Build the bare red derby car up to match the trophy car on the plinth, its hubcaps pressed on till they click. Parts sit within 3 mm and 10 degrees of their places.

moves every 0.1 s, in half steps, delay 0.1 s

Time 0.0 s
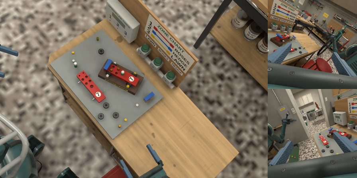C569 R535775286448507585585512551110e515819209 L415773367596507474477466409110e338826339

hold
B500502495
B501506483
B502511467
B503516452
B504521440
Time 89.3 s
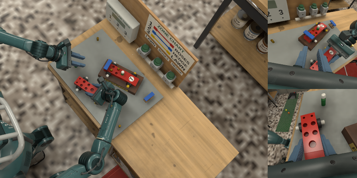C569 R487844371440570538554500584044e496806278 L483808389578562506508500400027e370792410

hold
hold
hold
hold
hold
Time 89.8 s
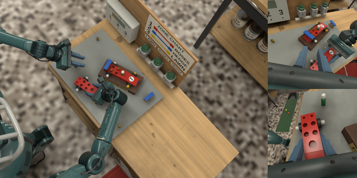C569 R487844371440570538554500584044e496806278 L483808389578562506508500400027e370792410

hold
hold
hold
hold
R500500500500500500518 L500510521501498498500
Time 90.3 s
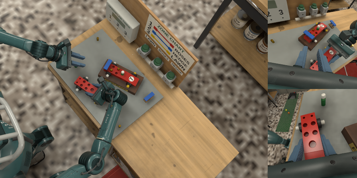C569 R487844371440570538554500584044e496806278 L483808389578562506508500400027e370792410

L503524543
L503538567498496499500
R500496500 L506546582499494497500
R504480498 L507550592501494498500
R511460493 L505552595501494498500
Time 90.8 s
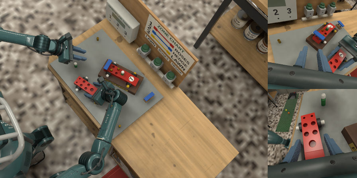C569 R487843371440570538554500584062e496805278 L484815402579561508511500401027e366791409

R518444485502504501500 L504552597501494498500
R525438477502510501500 L504552597501492498500
R536446463502520501500 L507550592501492498500
R543458451503530502500 L506546582501494498500
R548466442503536502500 L503534562501496498500
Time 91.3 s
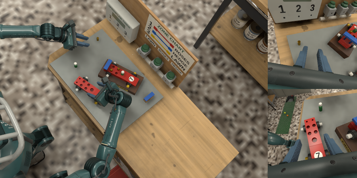C569 R493830366443570544561499580062e503803270 L485829428579559513517500401027e367795408

R548466442505536503500 L501522542
R548468442505536503500 L500512523
R547470444503536502500
R548470442503538502500 L500498500500498500500
R548472442503536502500
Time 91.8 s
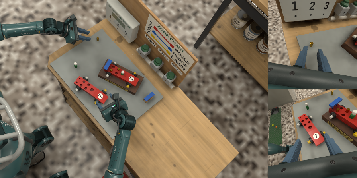C569 R506821351461566564584498554062e511805244 L486835438580559515518500402027e370798408

R549470440504536500500e500502421
R549468440506536501500
R549470440505538503500
R549470440503536502500
R549470440503536502500
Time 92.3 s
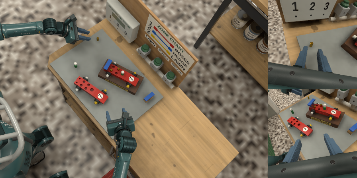C569 R520813335485562577598497522062e511804223 L486835438580559515519500402027e370798408

R551470440503538502500
R550470439503538502500
R549470440504536500500
R548470442504534500500
R543474446503532502500
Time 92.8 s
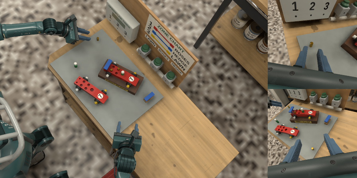C569 R533805319511559580599499487062e508800206 L486835438580559515519500402027e370798408

R531482458503524502500
R521488473502516501500
R513494486
hold
R500500500
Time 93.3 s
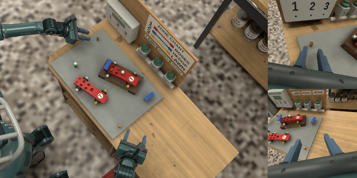C569 R541800309526557578595500468062e506797199 L486835438579559515519500402027e370798408

hold
L503500502
L516504505
L529510505
R500500500500502500500 L542514508
L547516511
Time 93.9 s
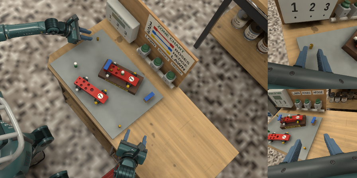C569 R541800309526557578595500468062e506797199 L489836439580559515519500402027e373800408

L541522510
L531528506
L516528505
L505522503
L500514500
